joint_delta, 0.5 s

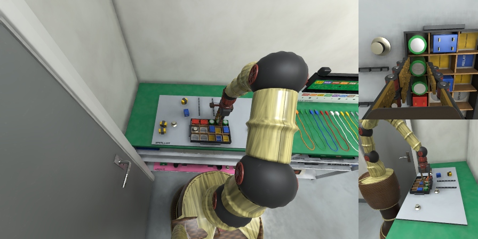R joints 20 11 40 96 -1 34 83, 511 -175 919, 0 -1 -100, -98 20 0, 33. Torso joints 258. Base. Camera 47 178 1736, 53 -9 -84, -16 -99 0

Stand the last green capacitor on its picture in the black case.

R500500501500501497503515 B500500500
